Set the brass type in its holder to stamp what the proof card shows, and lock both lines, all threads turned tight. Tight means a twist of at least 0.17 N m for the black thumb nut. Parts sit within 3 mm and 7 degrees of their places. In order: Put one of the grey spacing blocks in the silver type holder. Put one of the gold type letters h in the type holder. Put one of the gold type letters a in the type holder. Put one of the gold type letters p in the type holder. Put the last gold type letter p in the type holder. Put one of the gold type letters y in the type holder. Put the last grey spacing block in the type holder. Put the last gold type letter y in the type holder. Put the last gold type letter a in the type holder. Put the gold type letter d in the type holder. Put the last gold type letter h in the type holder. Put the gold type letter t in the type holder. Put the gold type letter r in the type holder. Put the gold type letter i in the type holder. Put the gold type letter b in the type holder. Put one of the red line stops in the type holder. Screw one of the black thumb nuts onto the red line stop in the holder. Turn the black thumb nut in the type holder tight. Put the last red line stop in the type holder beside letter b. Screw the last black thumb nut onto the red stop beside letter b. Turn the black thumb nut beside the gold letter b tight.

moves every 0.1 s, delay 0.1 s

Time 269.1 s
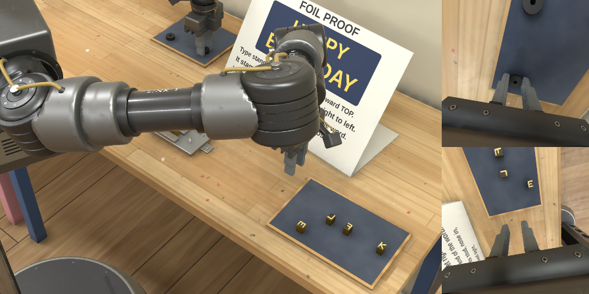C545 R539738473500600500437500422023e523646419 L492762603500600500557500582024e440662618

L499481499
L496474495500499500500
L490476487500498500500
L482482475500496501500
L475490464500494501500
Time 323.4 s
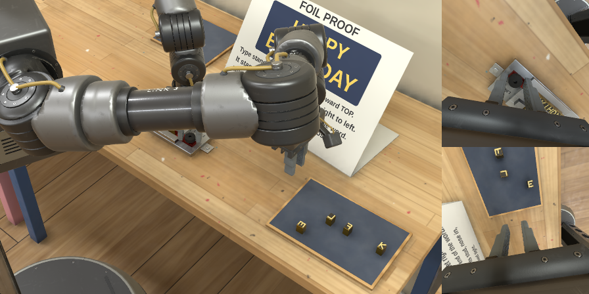C545 R539738473500600500437500422023e523646419 L485759516500600500400500505031e466657565

L500500500500436500500
L500500500501437500500
L499501500501436500500e501508502
Re500500501 L499501500500437500500e500504501
L500500500500436500500e500501501
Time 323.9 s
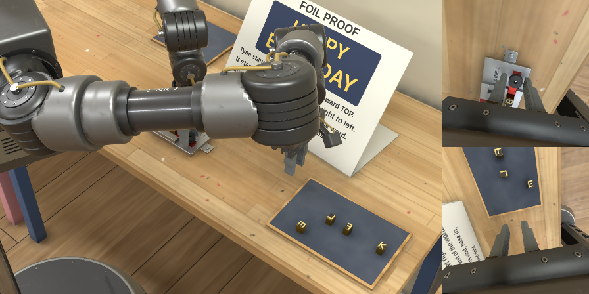C545 R539738473500600500437500422023e523646419 L485759516500600500449500414031e466665567

L500499500500435500500e500501501
Re500501500 L500499500500437500500e500499499
Re500501500 L499500500500436500500e500499499
L500500500500436500500e500499500
Re500500500 L500500500500435500500e500500499
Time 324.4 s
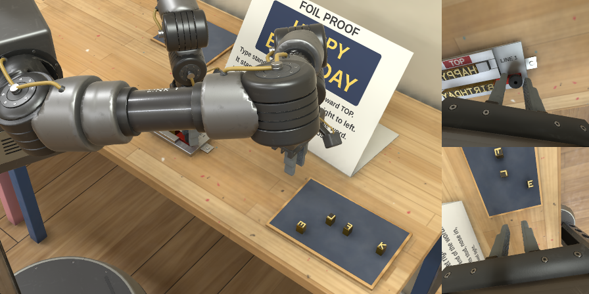C545 R539738473500600500437500422023e523646419 L485759516500600500552500415031e466665568

L500500500500436500500e500500500
L499500500500436500500e500499500
L499500500500436500500
Re500500500 L500500500500436500500e500500499
Re500498500 L500499500500436500500e500500499
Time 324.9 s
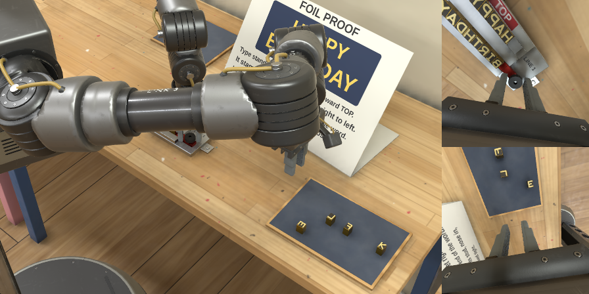C545 R539738473500600500437500422023e523647419 L485759516500600500600500508031e466666568

Re500499499 L500500501500436500500e500496498
L499500500500436500500
L500500500500441500500
L500500500500460500500e501509502
L500500500500482500500
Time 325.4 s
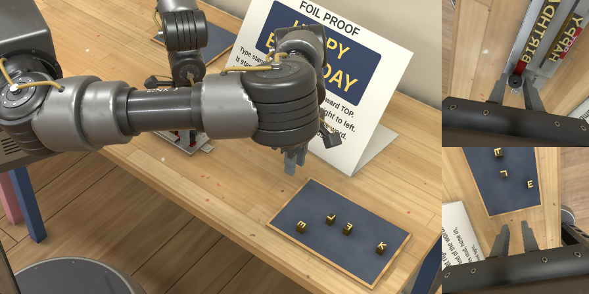C545 R539738473500600500437500422023e523646419 L485759516500600500541500591031e466667568

hold
hold
hold
L500500501500501500469
hold
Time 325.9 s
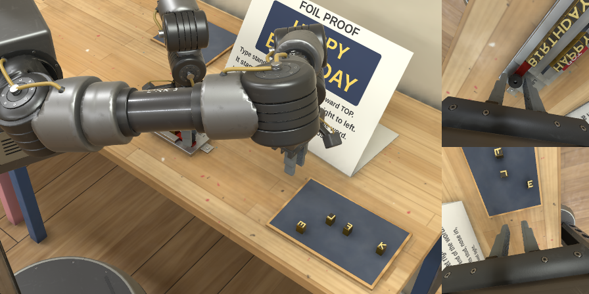C545 R539738473500600500437500422023e523646419 L485759516500600500526500597031e466668568

hold
hold
hold
hold
L500500500500513500500
L500500500500536500500
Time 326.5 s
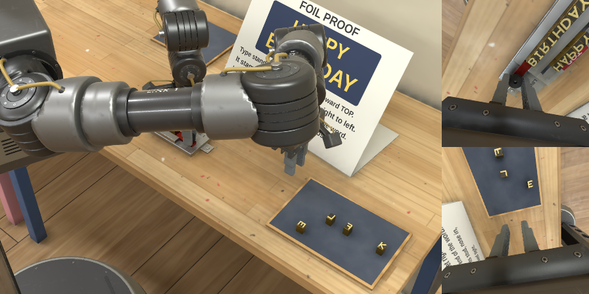C545 R539738473500600500437500422023e523646419 L485759516500600500527500596024e466668569

L500500500500556500500e501484496
L500500500500563500500
L500500501500565500500
L500500501500565500500
L500500501500565500500e500483490
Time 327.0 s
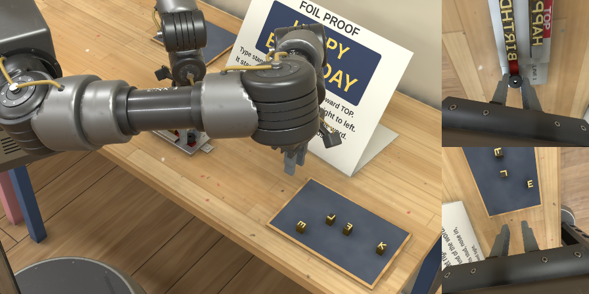C545 R539738473500600500437500422023e523646419 L485759516500600500590500543024e466662567

L500500501500565500500
L500500501500565500500
L500500501500565500500e499492496
L500500501500565499500
L500500501500565499500e500500498
